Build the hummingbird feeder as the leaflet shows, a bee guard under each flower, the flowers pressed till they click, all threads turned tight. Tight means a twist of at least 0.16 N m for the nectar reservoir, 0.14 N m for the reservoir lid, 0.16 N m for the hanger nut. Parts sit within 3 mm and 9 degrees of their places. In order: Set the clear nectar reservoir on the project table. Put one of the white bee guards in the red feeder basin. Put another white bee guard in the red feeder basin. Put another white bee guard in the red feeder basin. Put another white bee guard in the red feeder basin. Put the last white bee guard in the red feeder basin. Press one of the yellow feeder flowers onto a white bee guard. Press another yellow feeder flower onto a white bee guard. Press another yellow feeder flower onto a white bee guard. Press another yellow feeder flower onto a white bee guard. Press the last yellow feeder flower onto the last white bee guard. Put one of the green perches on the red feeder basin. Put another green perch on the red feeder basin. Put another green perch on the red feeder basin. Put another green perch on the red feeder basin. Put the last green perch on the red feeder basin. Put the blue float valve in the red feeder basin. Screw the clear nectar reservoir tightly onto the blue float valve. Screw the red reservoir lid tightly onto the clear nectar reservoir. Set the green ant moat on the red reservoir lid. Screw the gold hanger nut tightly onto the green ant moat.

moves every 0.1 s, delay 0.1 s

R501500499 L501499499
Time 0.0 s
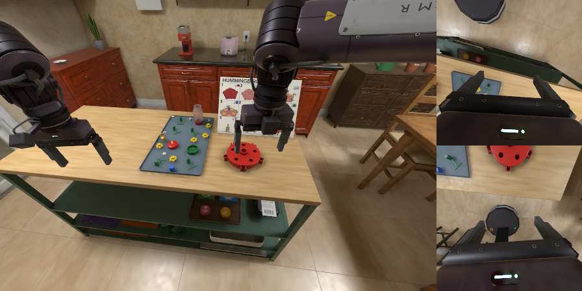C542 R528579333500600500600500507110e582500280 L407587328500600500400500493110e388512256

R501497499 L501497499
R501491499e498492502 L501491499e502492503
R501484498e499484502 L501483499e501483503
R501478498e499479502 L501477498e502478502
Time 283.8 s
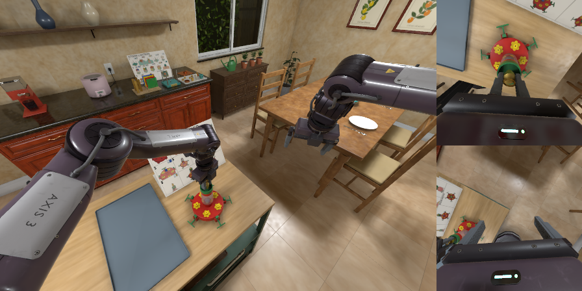C542 R576600357510596528594500467110e609523276 L486655356500600500570500572025e445551303

L498501497500557500500e503502500
L498501497500557500500e504503499
L498501498500556500500e504503500
L498501498500556500500e504503500
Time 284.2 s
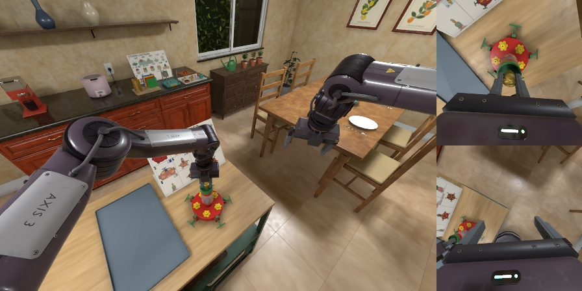C542 R576600357510596528594500467110e609522276 L486654356500600500600500494025e444550303

L498501498500556500500e505505499
L498501498500556501500e504505501
L498501498500555500500e504505499
Re498502503 L498501498500555500500e505504500
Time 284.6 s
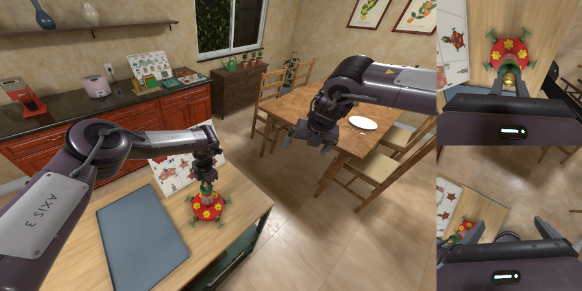C542 R576601357510596528594500467110e609523276 L486655356500600500560500420025e444551303

L499501498500556501500e506504500
L499501498500556501500e505505501
L499501499499556500500
L499501498500555500500e508497499
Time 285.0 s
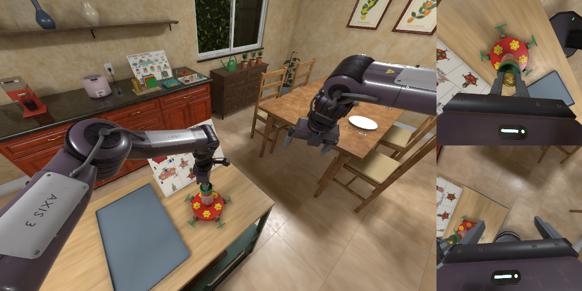C542 R576601357510596528594500467110e609523276 L486655357500600500480500402025e444551303

L499500498500553500500
L499500498500541500500
L499499498500527501510
L499499498500514500500
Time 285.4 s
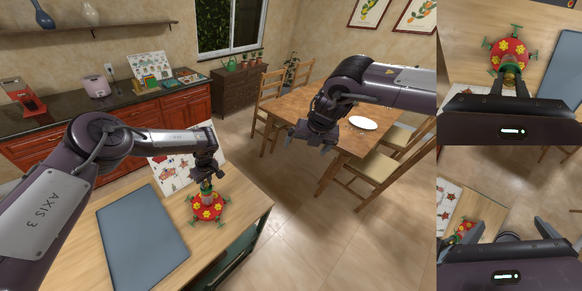C542 R576601357510596528594500467110e609523276 L486655357500600501422500438025e446547302

L499499498500504500500
hold
hold
hold
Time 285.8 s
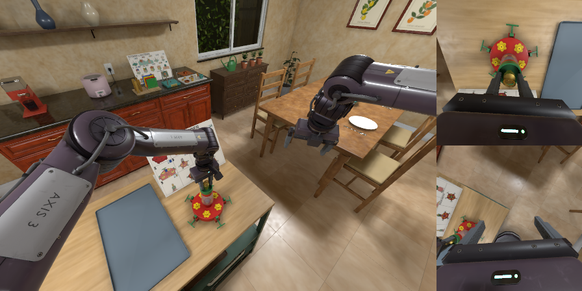C542 R576601357510596528594500467110e609523276 L486655357499600500417500444035e447546302

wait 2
L498499498500491500500
L499499498500480499500
L499499498500465499500
L499499498500452500500
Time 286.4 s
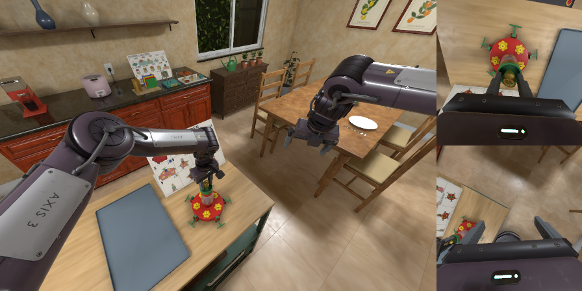C542 R576601357510596528594500467110e609523276 L486655357500600500426500432035e446547302

L499500498500447500500
L499499498500446500500
L498499498500445500500
L499499498500445500500
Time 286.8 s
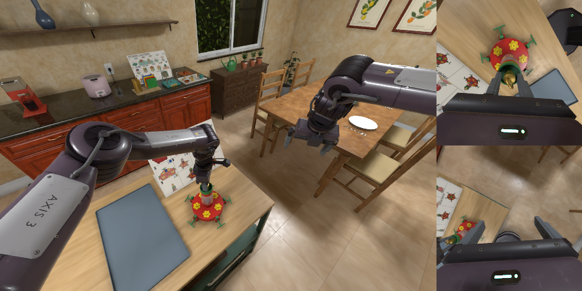C542 R576601357510596528594500467110e609523276 L486655357500600500496500400035e443553303

L499500498500445500500
L499500498500445500500
L498499498500446500500
L499499498500445500500e503507499
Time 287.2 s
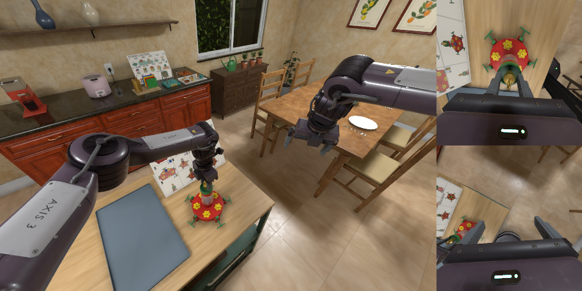C542 R576601357510596528594500467110e609523276 L486655357500600500572500431035e442559302

L499499498500445500500e504501499
L499499498500445500500e505499500
L499499498500445500500
L499499498500445500500e505502500
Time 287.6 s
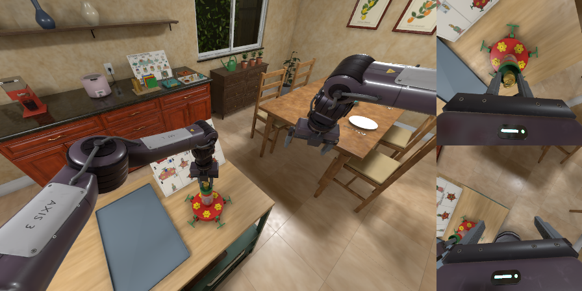C542 R576600357510596528594500467110e609523276 L486655357500600500600500508035e441560302

L498500498500445500500e505498500
L499499498500445500500
L499499497500445500500e504503500
L498499498500445500500e505499501
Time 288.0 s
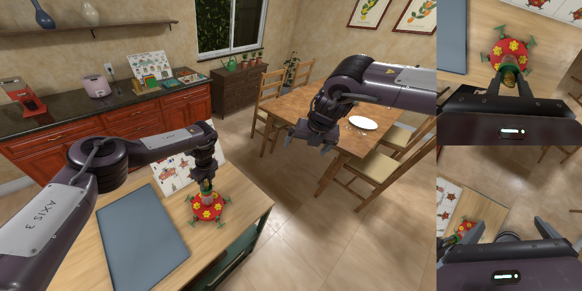C542 R576601357510596528594500467110e609523276 L486655357501600500560500580035e441561302

L498499499500445500500e506499501
L499500497499445500500e507502500
L499499498500445500500e505502500
L499499498500445500500e505502500
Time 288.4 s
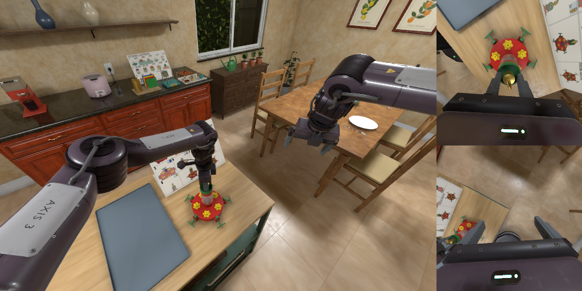C542 R576600357510596528594500467110e609523276 L486655357500600500480500598035e441560302

L499499498500445500500e506501500
L499499498500445500500
L499500498500445500500e505503499
L498500498500446500500
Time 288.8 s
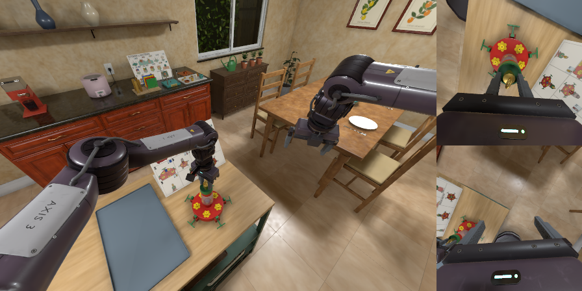C542 R576601357510596528594500467110e609523276 L486655357500600500413500550035e441561302

L499498498500452500500
L498499497500459500485
L498499497500475500500
L498499498500490499500
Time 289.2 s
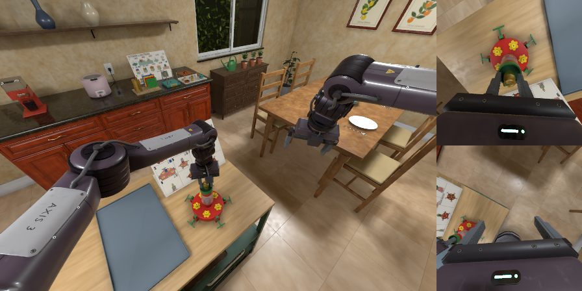C542 R576601357510596528594500467110e609523276 L486655356500600500402500478035e440564302

L499499498500497499500
L499500498500499500500
hold
hold
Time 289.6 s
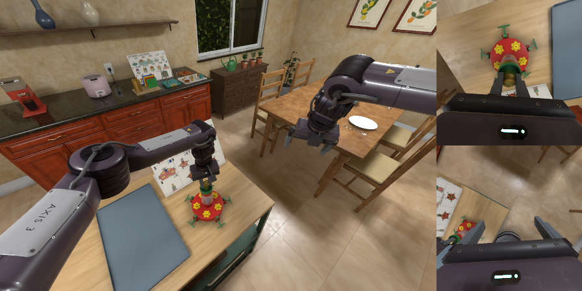C542 R576601357510596528594500467110e609523276 L486655357500600500405500469025e440564302

L499500498500510500493e507496501
L499501498500521500504
L499501498500536500500
L499502498500548500500
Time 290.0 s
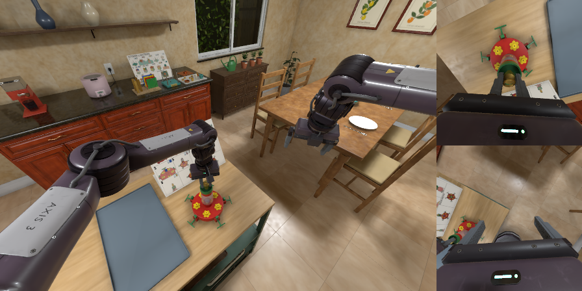C542 R576600357510596528594500467110e609523276 L486655357500600500401500484025e441563302

L499502498500554500500
L500502498500555500500e510490501
L500502498500556500500
L500502498500556500500
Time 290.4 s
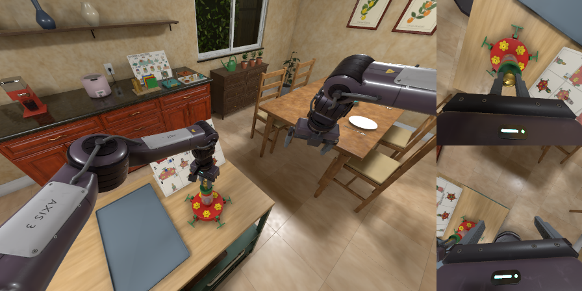C542 R576600358510596528594500467110e609523277 L486655357500600500418500557025e442558303

L500502497500556500500
L500502497500556500500e510488500
L499502497500556500500e508491500
L499502497500556500500e505499500
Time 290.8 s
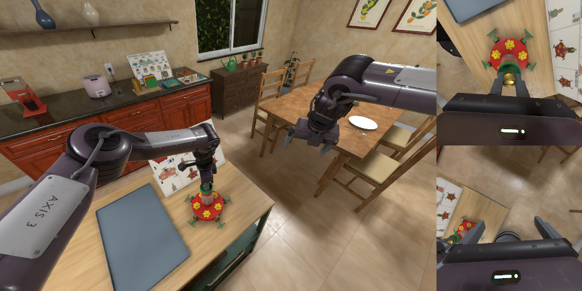C542 R576601358510596528594500467110e609523277 L486655357500600500489500599025e444552303

L499502497500556500500e504504499
L499502497500556500500e503503501
L499502497500556500500e503503501
L499502497500556500500e504503500
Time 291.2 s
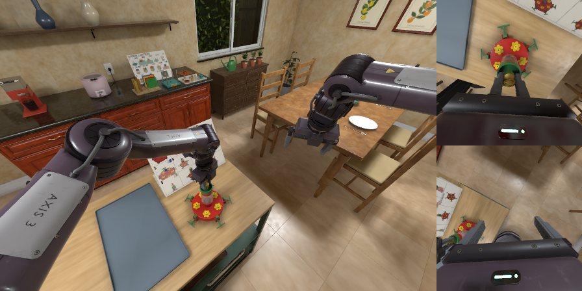C542 R576600357510596528594500467110e609523277 L486655357500600500567500574025e444551303

L499502497500556500500e503503501
L499502497500556500500e504502500
L499502497499556500500e505505501
L499502497499556500500e505505501
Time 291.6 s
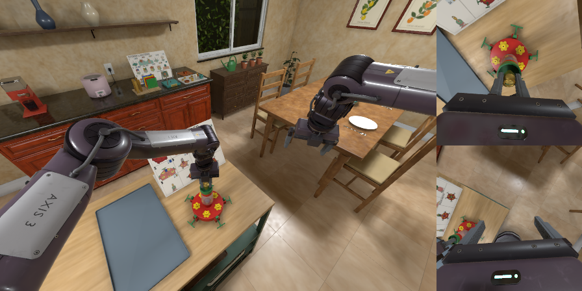C542 R576601357510596528594500467110e609523276 L486655356500600500600500499025e444550303

L499502497500556500500e503504501
L498502497500556500500e502506500
L498502498499556500500e505505501
L499502498499556500500e507504501
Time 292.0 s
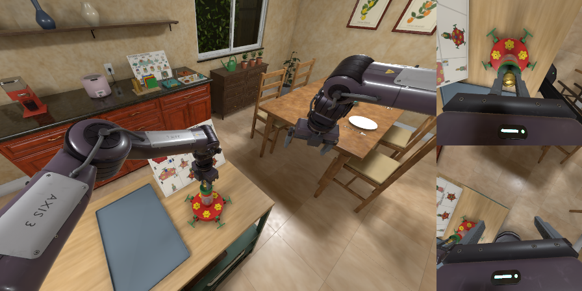C542 R576601357510596528594500467110e609523276 L486655356500600500565500424025e444551303

L499502498500556500500e506502500
L499502498500556500500e505501501
L499502498500556500500
L499502498500555500500
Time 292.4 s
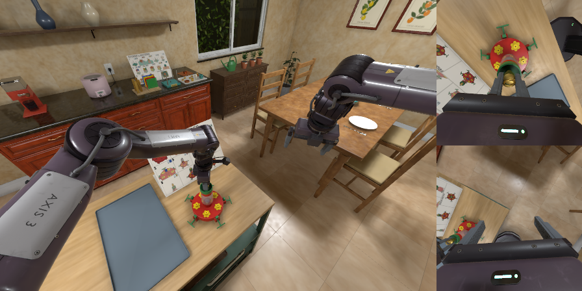C542 R576600358510596528594500467110e609523277 L486655357500600500486500401025e444550303

L499501498500550500500
L499500498500541500500
L499500498500525500500
L499500498500511500510
